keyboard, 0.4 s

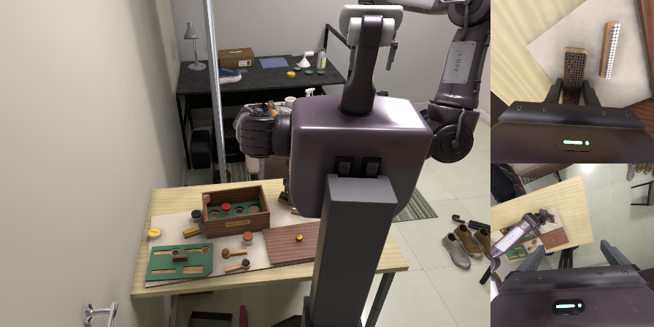R 407 421 1097, 0 100 0, 100 0 -10, 110. L 181 1041 1121, -1 100 0, -45 0 -89, 39. Base. Camera 1878, -2 60 80, 100 3 0

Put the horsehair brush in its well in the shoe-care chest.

L> r10 s1 x10
